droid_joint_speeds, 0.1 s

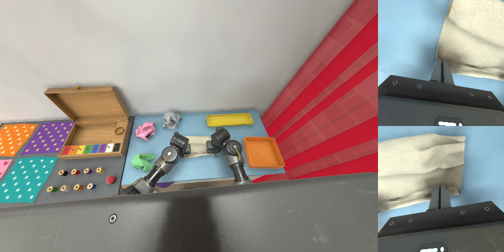R joints 0 -2 -4 98 -29 -95 32, 416 -189 20, 6 0 -100, -1 -100 0, 2. L joints 9 -4 -41 87 7 -93 33, 406 16 20, 7 0 -100, -1 -100 0, 4. Torso joints 866. Base. Head -5 57. Camera 120 -6 788, 54 -5 -84, -9 -100 0

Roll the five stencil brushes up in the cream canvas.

[0.03, -0.08, 0.05, 0.10, 0.00, -0.15, -0.06, 1.00, 0.04, 0.00, 0.04, 0.13, -0.01, -0.16, -0.03, 0.95, 0.000, 0.000, 0.000, 0.00, 0.00, 0.00]
